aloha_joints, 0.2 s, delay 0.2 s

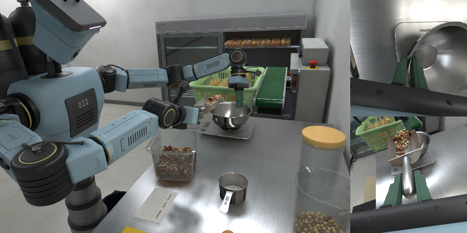R joints 87 24 -85 100 -84 27 -11, 465 124 174, 17 91 -37, 98 -17 2, 22. L joints 74 49 -43 51 79 -104 165, 551 460 95, 12 -33 -93, -26 -92 29, 8. Torso joints 259. Camera 726 -614 498, -38 84 -38, 92 39 -7
[1.298, 0.849, -0.751, 0.893, 1.385, -1.807, 2.872, 0.08, 1.510, 0.425, -1.480, 1.742, -1.457, 0.463, -0.189, 0.20, 0.259]

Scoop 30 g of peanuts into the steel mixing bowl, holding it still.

[1.295, 0.851, -0.751, 0.896, 1.385, -1.805, 2.872, 0.07, 1.647, 0.231, -1.559, 1.617, -1.654, 0.524, 0.136, 0.00, 0.260]
